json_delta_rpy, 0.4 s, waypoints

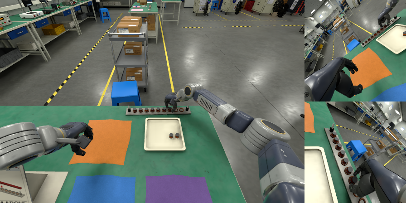R 678 -107 27, 1 0 -100, 79 61 0, 15, tips 14 26 124, 15 69 126, 7 43 69, -10 40 64, -21 39 58. L 357 241 173, 0 0 -100, -100 0 0, 42, tips 15 -18 125, 23 -75 125, 6 -75 125, -10 -40 66, -21 -39 60. Base. Head 0 43. Camera 116 1 611, 73 0 -68, 0 -100 0

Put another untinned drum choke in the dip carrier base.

{"right": {"position": {"x": -1.4, "y": -0.1, "z": 10.2}, "grip": 0.15, "thumb": {"thumb_x": 0.1, "thumb_y": -0.1, "thumb_z": 0.0}, "index": {"index_x": -0.1, "index_y": -0.3, "index_z": -0.1}, "middle": {"middle_x": -0.5, "middle_y": -0.1, "middle_z": 2.6}, "ring": {"ring_x": 0.0, "ring_y": -0.2, "ring_z": 1.8}, "little": {"little_x": 0.5, "little_y": -0.3, "little_z": 1.5}}, "left": {"position": {"x": -0.1, "y": 0.1, "z": 0.0}, "rotation": {"roll": 0.1, "pitch": 0.0, "yaw": 0.0}, "thumb": {"thumb_x": -0.1, "thumb_y": -0.1, "thumb_z": 0.0}, "index": {"index_x": 0.0, "index_y": 0.1, "index_z": 0.0}, "middle": {"middle_x": 0.0, "middle_y": 0.4, "middle_z": 0.1}, "ring": {"ring_x": 0.0, "ring_y": 0.0, "ring_z": -0.1}, "little": {"little_x": 0.2, "little_y": 0.0, "little_z": 0.1}}, "head": {"pan": 0.1, "tilt": 0.0}}
